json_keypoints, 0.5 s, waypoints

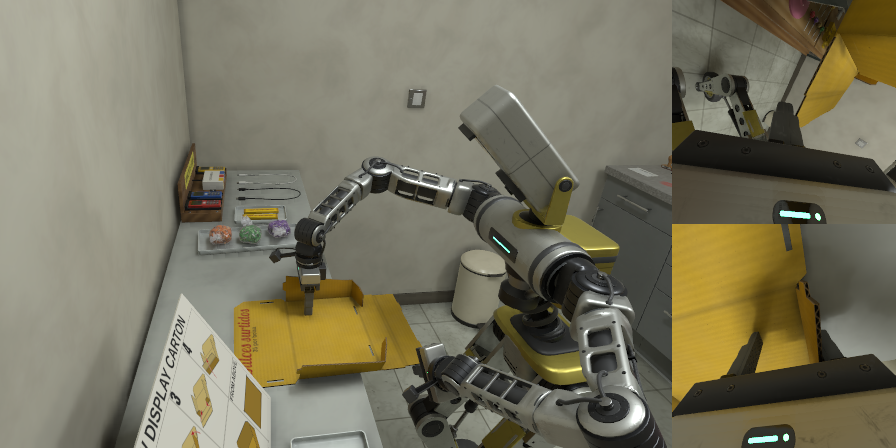R 524 -175 15, 1 0 -100, -1 -100 0, 64. L 297 75 -13, 5 -76 -64, 17 -63 76, 0. Base. Camera 667 815 733, -19 -88 -44, -98 18 5
{"right": {"points": [522.2, -175.2, 134.8, 524.2, -133.3, 14.8, 523.4, -217.2, 14.8]}, "left": {"points": [291.1, 166.3, 64.6, 298.8, 68.3, -5.0, 295.4, 80.9, -20.2]}, "base": [0.0, 0.0, 0.000]}

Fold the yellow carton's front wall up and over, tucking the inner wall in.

{"right": {"points": [521.1, -170.8, 125.8, 522.2, -130.8, 5.1, 521.4, -215.2, 6.6]}, "left": {"points": [290.4, 165.1, 90.9, 299.8, 64.8, 23.4, 295.1, 87.9, -2.5]}, "base": [0.0, -0.2, 0.000]}
